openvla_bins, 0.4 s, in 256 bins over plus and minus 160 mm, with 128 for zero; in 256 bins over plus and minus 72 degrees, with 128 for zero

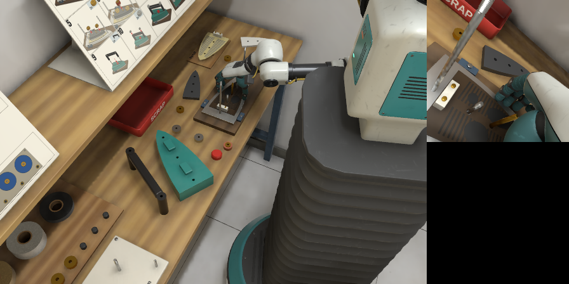R 63 -167 1385, -1 61 79, -89 -36 26, 74, tips 15 2 124, 21 91 126, 4 91 125, -13 92 122, -28 92 108. Base. Camera 1035, 1 -61 -79

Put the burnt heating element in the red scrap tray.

128 127 128 128 128 128 112 128 135 128 128 134 128 127 129 128 128 119 128 128 118 128 128 128 128
